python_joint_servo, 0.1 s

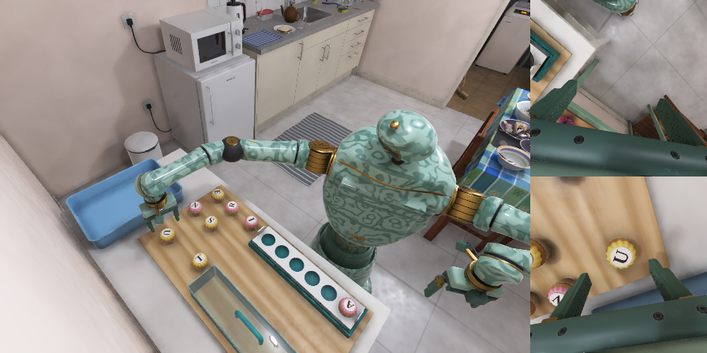R joints 118 70 -113 47 133 -105 130, 484 -669 921, 1 0 -100, 86 -51 1, 81. L joints 138 60 -105 130 150 -112 116, 381 243 1023, 0 0 -100, -21 98 0, 110. Torso joints 235. Base. Camera 860 -144 1770, -64 -25 -72, -41 91 5
right.servo_j([2.054, 1.215, -1.967, 0.815, 2.321, -1.833, 2.264])
right.gripper.move(0.081)
left.servo_j([2.414, 1.052, -1.831, 2.270, 2.622, -1.953, 2.028])
left.gripper.move(0.110)
torso.move(0.235)
base.move(0.000, 0.000, 0.000)

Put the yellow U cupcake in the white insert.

right.servo_j([2.018, 1.201, -1.964, 0.795, 2.319, -1.798, 2.240])
left.servo_j([2.413, 1.051, -1.832, 2.269, 2.621, -1.953, 2.028])
